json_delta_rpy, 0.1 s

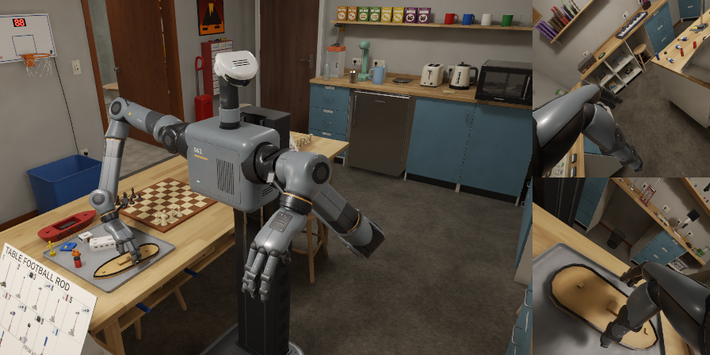R 282 -321 46, 1 -1 -100, 7 100 -1, 96, tips 17 -11 123, 29 104 124, 6 105 125, -13 40 66. L 418 440 404, 0 0 -100, -100 0 0, 96, tips 17 13 122, 29 -106 123, 6 -107 125, -18 -107 121. Base. Camera 938 838 914, -72 -56 -42, -62 79 0

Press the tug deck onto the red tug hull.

{"right": {"position": {"x": 0.8, "y": -0.4, "z": -0.5}, "rotation": {"roll": -0.4, "pitch": 0.2, "yaw": 0.0}}}
